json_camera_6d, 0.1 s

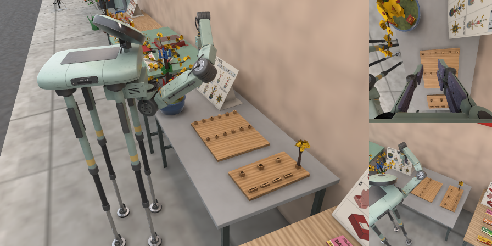R 112 -365 1708, 3 84 54, 96 -17 21, 33. Base. Camera 1070, -8 -83 -56
{"arm": {"position": [0.112, -0.365, 1.708], "rotation": [-0.264, -0.518, 0.814, 0.964, -0.169, 0.205], "gripper": 0.033}, "base": [0.000, 0.000, 0.000]}

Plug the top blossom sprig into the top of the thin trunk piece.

{"arm": {"position": [0.158, -0.323, 1.686], "rotation": [-0.256, -0.451, 0.855, 0.965, -0.170, 0.200], "gripper": 0.033}, "base": [0.000, 0.000, 0.000]}
